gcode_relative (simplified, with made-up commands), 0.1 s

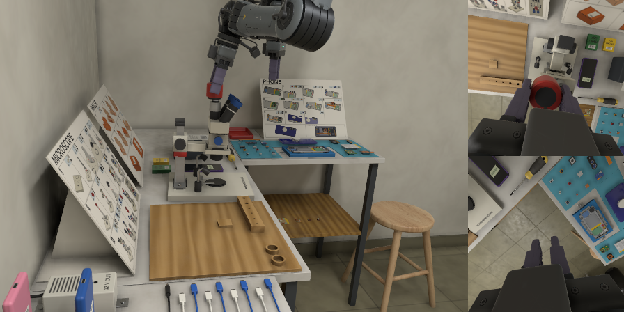R 300 -300 335, 0 -1 -100, 0 -100 1, 17. L 384 66 331, 23 12 -97, 46 -89 -1, 47. Base. Camera -65 1187 515, 30 -90 -31, -94 -33 5

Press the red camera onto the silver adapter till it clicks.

T2 G91 G1 X2.2 Y-9.3 Z-1.9 A0.0 B0.0 C0.0 S37.0
